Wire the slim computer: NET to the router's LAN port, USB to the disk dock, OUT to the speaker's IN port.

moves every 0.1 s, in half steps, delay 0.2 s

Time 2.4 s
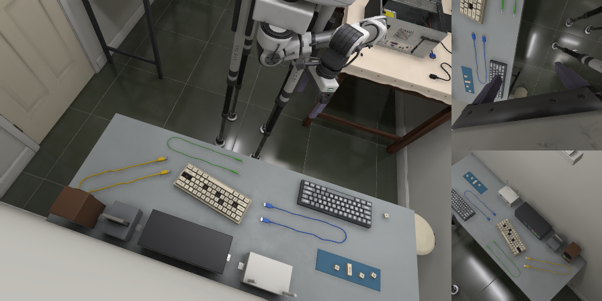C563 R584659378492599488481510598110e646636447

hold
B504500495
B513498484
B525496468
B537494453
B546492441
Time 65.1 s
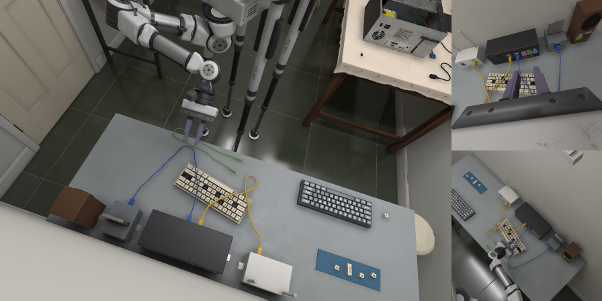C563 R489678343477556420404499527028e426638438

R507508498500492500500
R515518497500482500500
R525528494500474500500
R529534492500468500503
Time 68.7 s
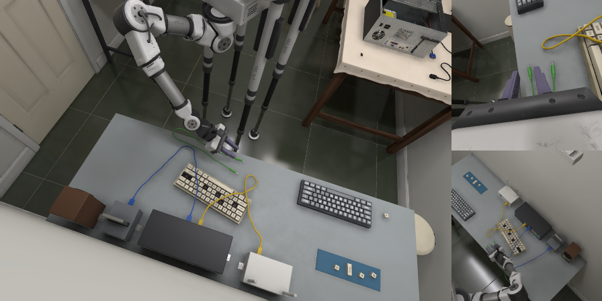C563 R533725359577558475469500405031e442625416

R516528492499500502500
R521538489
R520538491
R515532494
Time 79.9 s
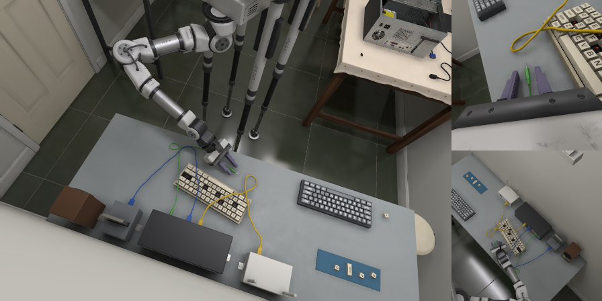C563 R531735343567557453443500418032e426667423

hold
hold
hold
hold
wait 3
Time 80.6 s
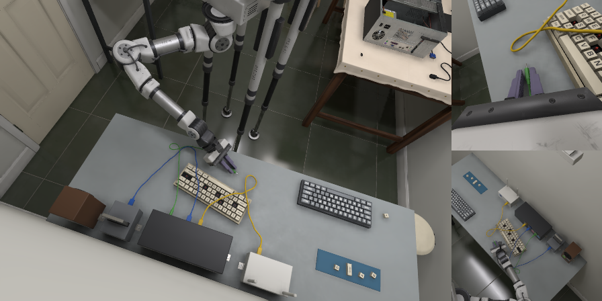C563 R531735343567557453443500418009e426668423

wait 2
R496478499
R487454497500502500500
R471430495500510500500e489440530
R456420491500520500500e483468550
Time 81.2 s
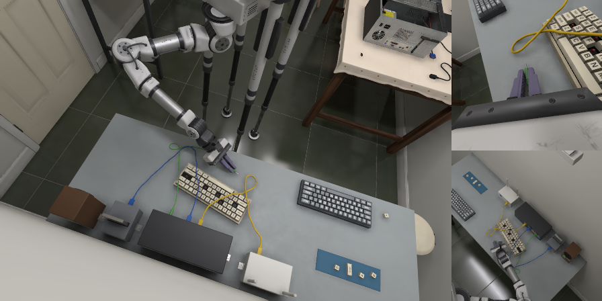C563 R531732343567557453442500418008e426666423

R433426485500528500500e475482567
R415442481500530500500e478484569
R399466479498530499500e480490571
R394488480498530499500
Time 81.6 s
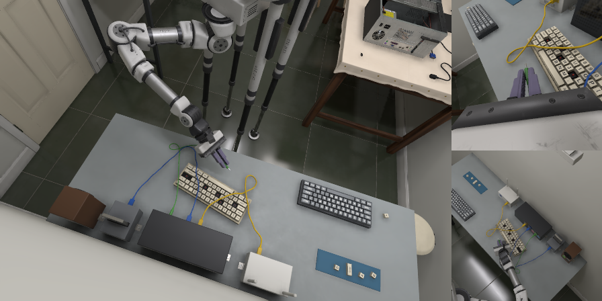C563 R519717341559558443430500428008e423657432

R388496477500530500500
R389502479500532500500
R389504479500532500500e489522553
R389506479500530500500e492518545
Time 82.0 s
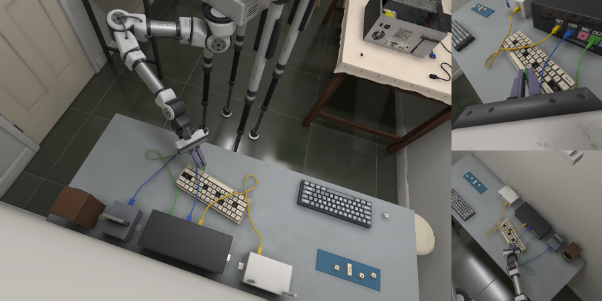C563 R497714336545557431416500445008e419656446

R389506479500530500500e495516539
R388504480500530500500
R387504482500532500500
R388504480500532500500
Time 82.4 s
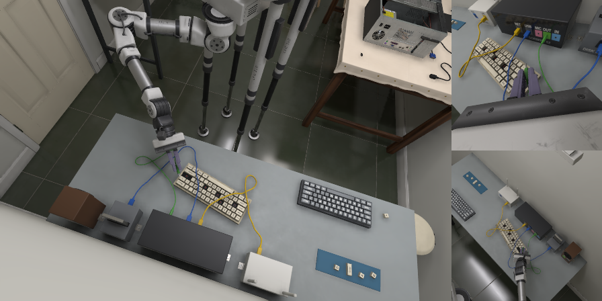C563 R473715332529557423406500465008e418660456

R388504480500530500500e499520517
R387504482500530500500e499514514
R388504483499530502500e498520509
R388504483499530502500e499522502
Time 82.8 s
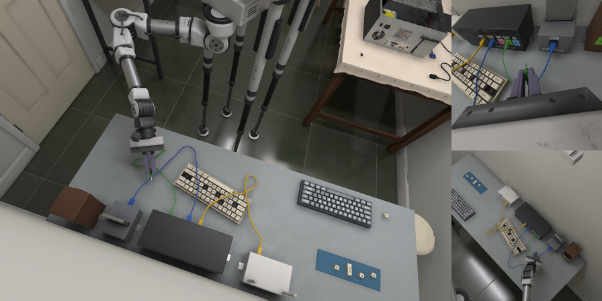C563 R450716328511557418401501486008e417665461

R390510482500532500500
R391512477500532500500
R400522469500530500500
R413534462500528500500e505540455
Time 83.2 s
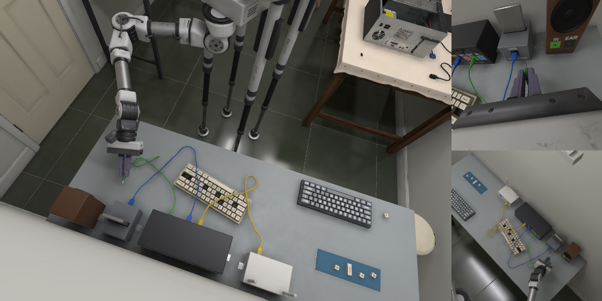C563 R426717324493556418400500509008e417669462

R441542461502520501500
R469538465502512501500
R489524479
hold
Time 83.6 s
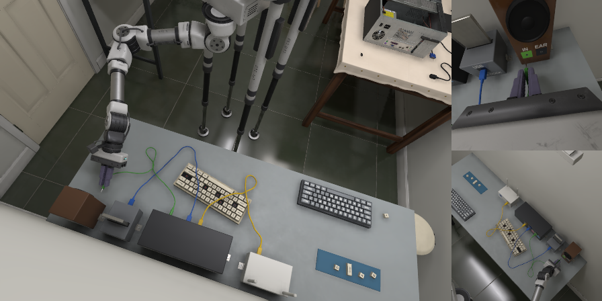C563 R410724317479557420403500526008e418677454

hold
hold
R499498494499500502500
R497496488499500504500
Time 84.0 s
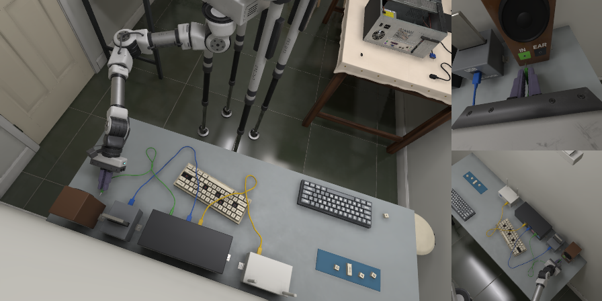C563 R409726315478557421404500527008e419680451

R495496483
R497498485
R496500486
R496500486
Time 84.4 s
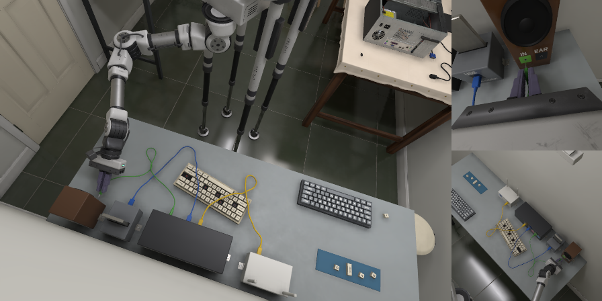C563 R408725313477556421404498527008e419680449

R496500486
R496500486
R497500485
R495500483
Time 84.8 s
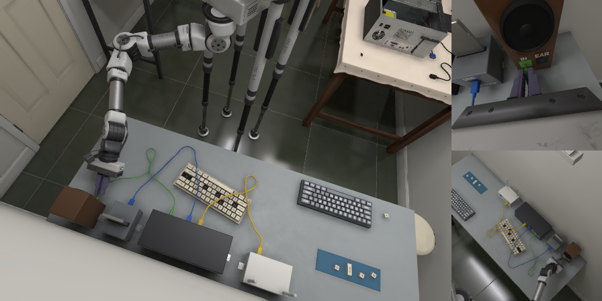C563 R408725310477556421404498527008e419679447

R495500481
R495500478
R494502475
R493502474
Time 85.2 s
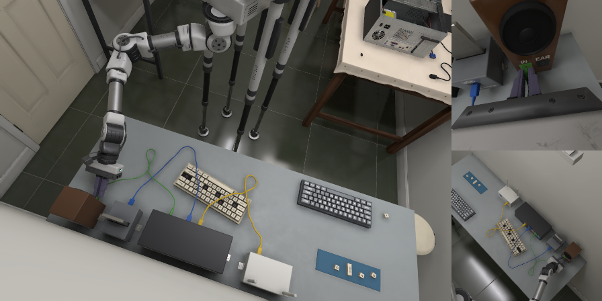C563 R407725308477557421404498527008e420679444

hold
R495502481
R498500493e500500497
R502500501
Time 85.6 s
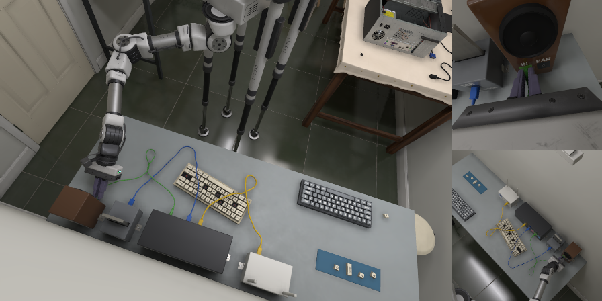C563 R407725307477558422404499527008e420678442

R502498504
hold
hold
R503498502500498500513
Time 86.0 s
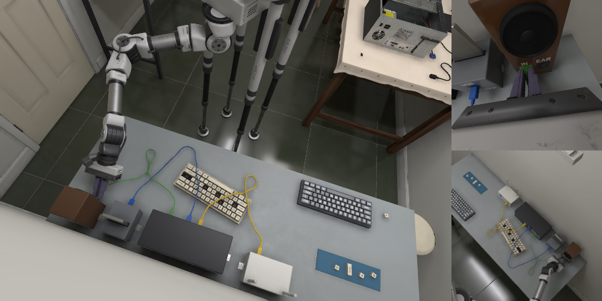C563 R407725307476556421404498527008e420678443

hold
hold
hold
hold
hold
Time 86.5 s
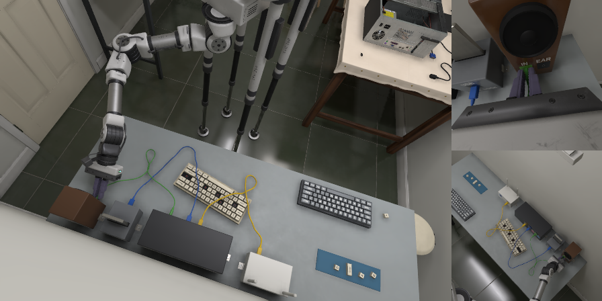C563 R407725307477556421404498527017e420678443

R500498500
R503478512
R507456526
R511434541
